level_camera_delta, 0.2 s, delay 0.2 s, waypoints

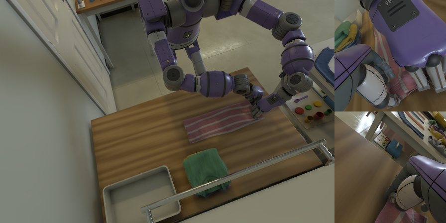R 338 858 533, 1 100 -5, 95 0 32, 0, tips 9 52 118, 17 52 123, 3 58 125, -13 52 122. L 360 843 451, -4 100 -2, 94 5 34, 34, tips 15 -22 125, 21 -71 126, 4 -71 125, -13 -72 122. Base. Camera 872, -10 86 50, 99 11 0

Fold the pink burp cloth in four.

R500505500500500501500t509516491i502487494m501489495r500501500 L497502496500500499496t500498500i500502500m500502500r500502500 B501499500
